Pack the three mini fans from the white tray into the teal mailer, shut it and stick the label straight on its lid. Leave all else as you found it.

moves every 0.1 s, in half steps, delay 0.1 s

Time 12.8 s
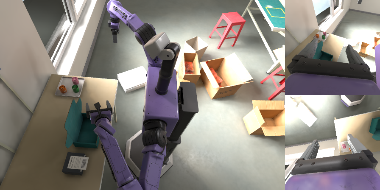C556 R467700508500600500494500400094e514638439 L454701372467540586595514529094e514699257

B500500544
B500500538
L500500502 B500500531
R502500502 B500500525
L499500504 B500500517
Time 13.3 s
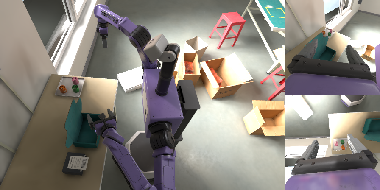C556 R451700496500600500508500400094e507638433 L457701358456540580590514542094e534699253

R504500503 B500500510
hold
hold
hold
hold
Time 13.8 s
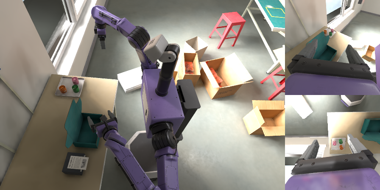C556 R449700493500600500511500401094e505637432 L458701357454540579588514544094e538699252

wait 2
R494510499500502500500
R480526499498508500500e488502512
R463552494496516501500e478502525
R445580489492524501500e467504537
R432608482489534502500e456508547
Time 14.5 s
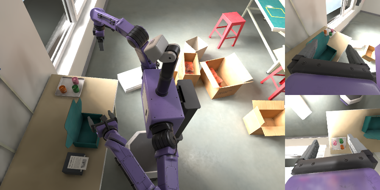C556 R445705493500600499505499400094e504638433 L458701356454540579588515544094e538699252

R421634473487542504500e448516558
R414656459485552506500e440522569
R411674440481560505500e434532580
R411684424475570506500e430540590
R416688407470578507500e431552598
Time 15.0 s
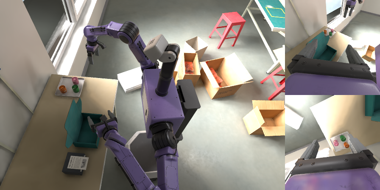C556 R428736485496599489471488405094e492641446 L458701357454540579588515544094e538699252

R423684394466588508500e434562602
R428670384460598507500e442574606
R433650381456608507500e449584609
R434624387450616506500e461592611
R433596402446622505500e473596611
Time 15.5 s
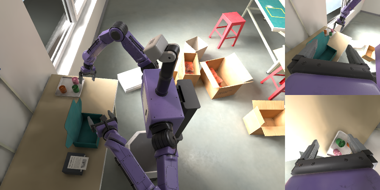C556 R412773462478593471420466451094e478655467 L458701357454540579588514544094e538699252

R434570424444626505500e488600609
R435544453443630503500
R438524483441630502500e514598600
R443508515443628503500e523594591
R451500540445624503500e531588582
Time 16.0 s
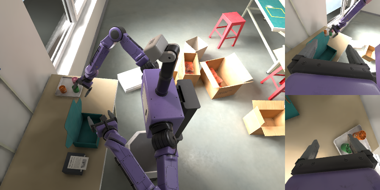C556 R398786449447580471420464548094e474675488 L458701357454540579588514544094e538699252

R461494560449616504500e537578571
R472490572455606505500e538570561
R481488578461592506500
R490488573469576505500
R495492564475560506500
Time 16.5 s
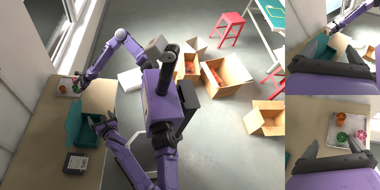C556 R391785463431572495482490598094e481691502 L458701357454540579588514544094e538699252

R498494546483542503500
R499498528489526502500
R500498512
hold
hold
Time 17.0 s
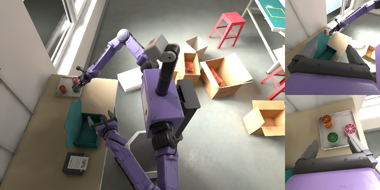C556 R391784471430571505508500600094e485695506 L458701357454540579588514544094e538699252

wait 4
R500498498
hold
hold
R500500500
hold
Re507514507
Re516528515
Re521544520
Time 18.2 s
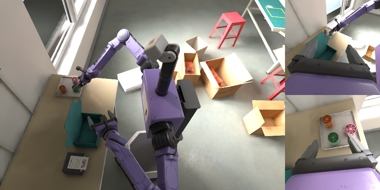C556 R391783470429571505508500600094e485695506 L458701357454540579588514544094e538699252

Re523550520
Re521548518
Re522546514 Le500500500
R500500500e519542509
Re517540507
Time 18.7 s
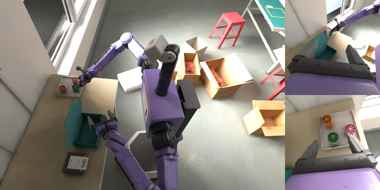C556 R391784470430571505508500600094e490705510 L458701357454540579588514544094e538699252

Re517538507
Re513536504
Re515534505
Re512532502
Re514532502
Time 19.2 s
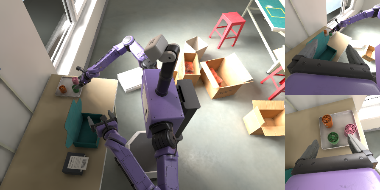C556 R391784470430571505508500600094e493713511 L458701357454540579588514544094e538699252

Re516532503
Re514534500
hold
hold
hold
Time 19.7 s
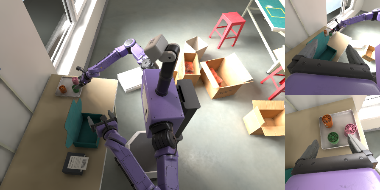C556 R391784470430571505508500600094e496719512 L458701357454540579588514544094e538699252

hold
R498526500502500500478
R492554499502500500476
R478576498
R461576502e470544471
R455564503
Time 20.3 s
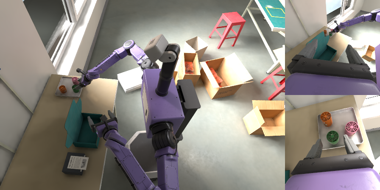C556 R389791470430571506508499600070e494722510 L458701357454540579588515544094e538699252

R457552503
R465538502
R473530502
R484518501
hold
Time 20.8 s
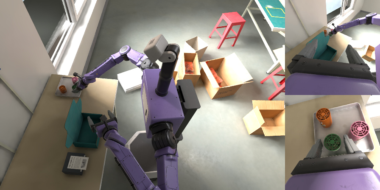C556 R381802471430571506508500600070e488730504 L458701357454540579588514544094e538699252

hold
R500498500500500500477
R500498500
hold
hold
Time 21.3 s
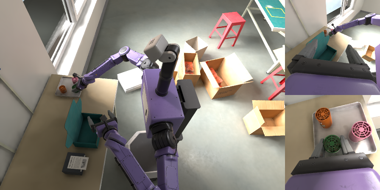C556 R380803471430571506508500600050e487730503 L458701357454540579588514544094e538699252

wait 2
R500474500 L477514492498492498500
R500446500 L448530483499482496500
R505412497 L418548472497472491500
R514400486 L400560465496466489500
R540414466 L393568460496464489500
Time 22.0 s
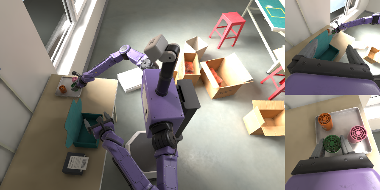C556 R380796471430571506508500600050e488727505 L451705354449541575585513551094e536697253

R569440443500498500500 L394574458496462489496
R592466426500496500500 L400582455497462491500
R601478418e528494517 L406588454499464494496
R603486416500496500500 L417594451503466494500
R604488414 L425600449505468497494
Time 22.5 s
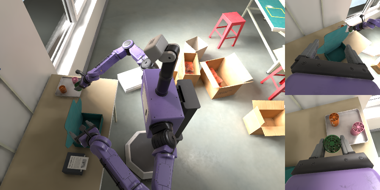C556 R394783460429571505506499600050e493721510 L429721346434547559570508571086e525692255

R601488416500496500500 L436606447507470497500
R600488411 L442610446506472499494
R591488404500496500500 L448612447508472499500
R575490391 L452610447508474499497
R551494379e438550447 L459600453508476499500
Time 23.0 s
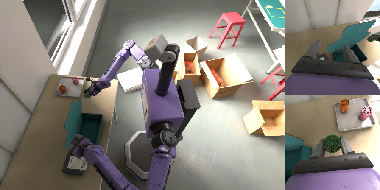C556 R415780441429570503504499600050e495722510 L415743335424547546553504585074e518697256

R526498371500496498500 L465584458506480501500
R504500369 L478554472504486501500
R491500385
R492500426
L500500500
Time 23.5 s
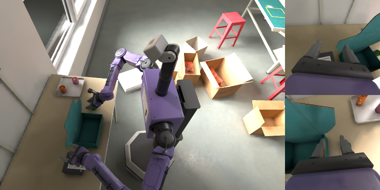C556 R420779415429571502502499600047e479731495 L408759328419545537542500591071e514707257

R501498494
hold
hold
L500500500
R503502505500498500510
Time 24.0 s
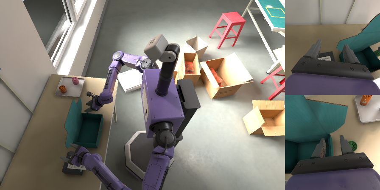C556 R420779411429571502502499600047e476732492 L408759328419545537541500591071e514707257

R514512523500494500500
R530526550500488500527
R546540575500480500500
R554546590498476500511
R554546586498476500500
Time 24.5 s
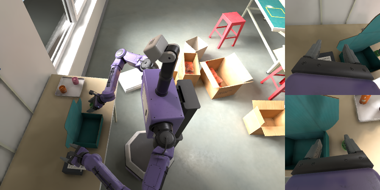C556 R424782417429571498496499600074e483731499 L408759328419545537541500591071e514707257

R545538572498480500500
R529524543
hold
hold
hold
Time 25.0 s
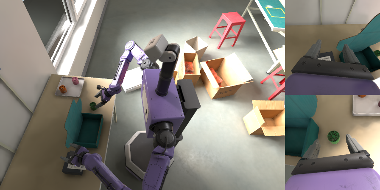C556 R432789431430571488483500599085e498723512 L408759328419545537541500591071e514707257

hold
L500500500
hold
R500500502
hold
R499500504
hold
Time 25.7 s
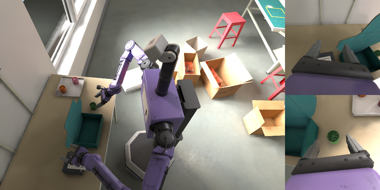C556 R432789431430571488483500599085e499723512 L408759328419545537541500591071e514707257

hold
hold
R498502500
R490518498
R480536499
R468550497
